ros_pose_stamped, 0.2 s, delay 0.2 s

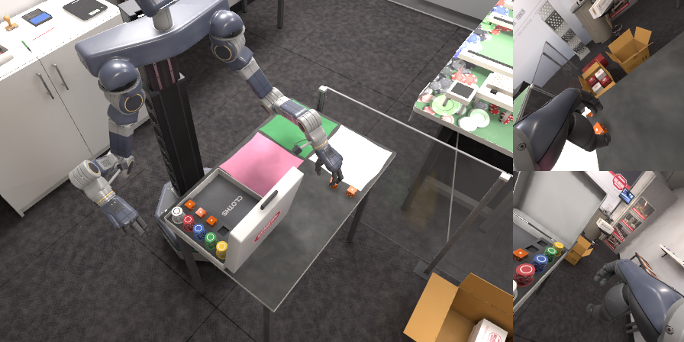R 404 -403 182, 25 5 -97, 95 17 26, 45, tips 15 16 125, 24 77 126, 7 77 126, -10 40 66, -21 39 59. L 595 252 94, -1 0 -100, -99 -17 1, 47, tips 15 -16 125, 24 -78 126, 6 -78 125, -10 -40 66, -21 -39 59. Base. Camera 1118 -474 1284, -48 37 -80, 63 78 -2
right_pose: {position: {x: 0.4038, y: -0.4028, z: 0.1819}, orientation: {x: 0.634, y: 0.762, z: 0.101, w: 0.081}}
right_gripper: {position: 0.0453}
right_thumb: {thumb_x: 0.0146, thumb_y: 0.0165, thumb_z: 0.1246}
right_index: {index_x: 0.0239, index_y: 0.0768, index_z: 0.1256}
right_middle: {middle_x: 0.0068, middle_y: 0.0768, middle_z: 0.1256}
right_ring: {ring_x: -0.0097, ring_y: 0.0400, ring_z: 0.0660}
right_little: {little_x: -0.0210, little_y: 0.0393, little_z: 0.0593}
left_pose: {position: {x: 0.5952, y: 0.2520, z: 0.0936}, orientation: {x: 0.765, y: -0.644, z: -0.003, w: 0.004}}
left_gripper: {position: 0.0473}
left_thumb: {thumb_x: 0.0147, thumb_y: -0.0159, thumb_z: 0.1247}
left_index: {index_x: 0.0241, index_y: -0.0780, index_z: 0.1256}
left_middle: {middle_x: 0.0064, middle_y: -0.0783, middle_z: 0.1253}
left_ring: {ring_x: -0.0095, ring_y: -0.0404, ring_z: 0.0657}
left_little: {little_x: -0.0212, little_y: -0.0393, little_z: 0.0595}
base: {forward: 0.0000, left: 0.0000, turn_left: 0.000}

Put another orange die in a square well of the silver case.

right_pose: {position: {x: 0.4039, y: -0.4027, z: 0.1819}, orientation: {x: 0.634, y: 0.762, z: 0.101, w: 0.081}}
right_gripper: {position: 0.0456}
right_thumb: {thumb_x: 0.0147, thumb_y: 0.0162, thumb_z: 0.1246}
right_index: {index_x: 0.0239, index_y: 0.0769, index_z: 0.1256}
right_middle: {middle_x: 0.0068, middle_y: 0.0766, middle_z: 0.1255}
right_ring: {ring_x: -0.0097, ring_y: 0.0400, ring_z: 0.0662}
right_little: {little_x: -0.0211, little_y: 0.0393, little_z: 0.0591}
left_pose: {position: {x: 0.6578, y: 0.3129, z: 0.0835}, orientation: {x: 0.765, y: -0.643, z: -0.001, w: 0.002}}
left_thumb: {thumb_x: 0.0148, thumb_y: -0.0164, thumb_z: 0.1247}
left_index: {index_x: 0.0240, index_y: -0.0778, index_z: 0.1256}
left_middle: {middle_x: 0.0064, middle_y: -0.0784, middle_z: 0.1252}
left_ring: {ring_x: -0.0095, ring_y: -0.0407, ring_z: 0.0656}
left_little: {little_x: -0.0209, little_y: -0.0392, little_z: 0.0588}
base: {forward: 0.0000, left: -0.0001, turn_left: 0.000}
